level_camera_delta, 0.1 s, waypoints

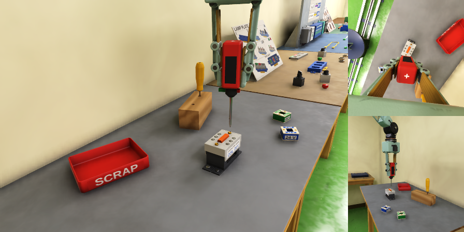R 130 168 594, -1 100 1, -94 -1 35, 41. Base. Camera 393, -3 41 91, 100 6 0

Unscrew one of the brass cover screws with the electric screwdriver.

R500507501500500500489 B500500500
